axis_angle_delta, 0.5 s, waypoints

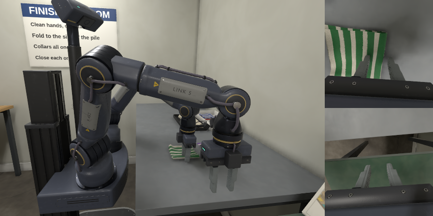R 442 -453 107, 0 0 -100, 100 0 0, 36. L 443 -125 14, 0 8 -100, 0 -100 -8, 40. Base. Camera 228 -818 401, 15 96 -22, 99 -15 1

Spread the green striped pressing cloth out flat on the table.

right position: 0.0 0.0 0.0; rotation: -0.83 0.36 -0.42 0.1
left position: 0.0 0.4 -0.2; rotation: 0.96 -0.27 -0.06 1.0; gripper: 3.6
base: 0.0 0.0 0.0
